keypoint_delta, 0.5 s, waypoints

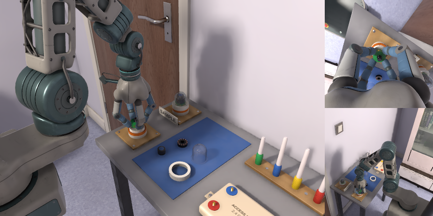R -108 533 714, 0 100 0, 91 0 41, 31, tips 0 -24 157, 26 0 158, 0 26 157, -24 0 157. Camera 591, -2 56 83, 100 4 0

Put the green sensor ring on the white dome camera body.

R500511500514501506487500495t500503499i493500498m500494498r507500498
